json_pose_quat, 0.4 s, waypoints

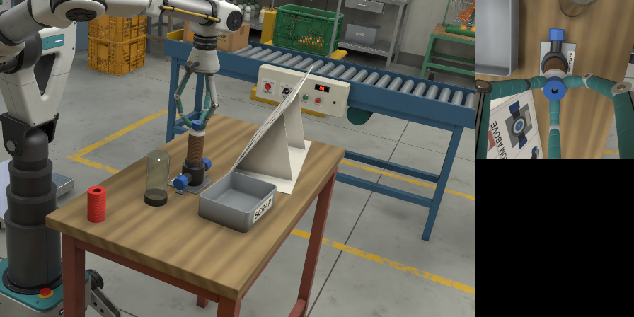R 483 106 178, 0 0 -100, -91 42 0, 24, tips 0 -18 198, 15 10 199, -17 9 199. Camera 1107 -1084 704, -35 84 -41, 89 43 12
{"arm": {"position": [0.483, 0.106, 0.178], "rotation": [0.001, -0.541, 0.841, 0.000], "gripper": 0.024, "thumb": [0.000, -0.018, 0.198], "index": [0.015, 0.010, 0.199], "middle": [-0.017, 0.009, 0.199]}}

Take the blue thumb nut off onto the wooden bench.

{"arm": {"position": [0.483, 0.106, 0.179], "rotation": [-0.001, -0.884, 0.468, -0.001], "gripper": 0.009, "thumb": [0.000, -0.007, 0.194], "index": [-0.001, -0.002, 0.193], "middle": [0.001, 0.001, 0.193]}}
